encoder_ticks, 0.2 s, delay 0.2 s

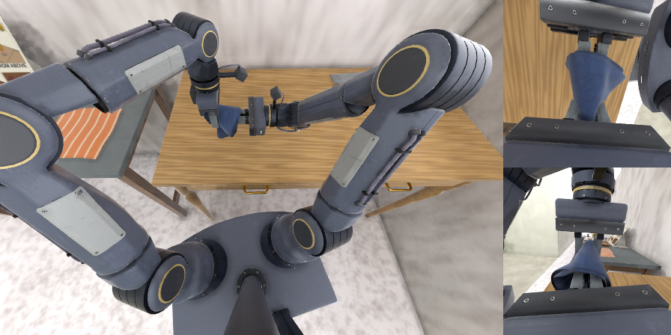R joints -4 22 -12 119 85 75 -152, 427 -38 961, 21 98 1, 97 -20 16, 8. L joints -24 33 22 78 -27 87 -52, 433 -8 950, 0 1 -100, -98 21 0, 21. Torso joints 349. Base. Camera 35 -17 1344, 46 -12 -88, -26 -97 0
1999,2294,1916,3405,3016,2903,314,8,1773,2424,2301,2933,1744,3036,1455,21,349,0,0,2048

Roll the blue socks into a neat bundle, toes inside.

1998,2294,1917,3405,3016,2902,313,7,1775,2424,2302,2932,1747,3036,1453,7,349,0,0,2048
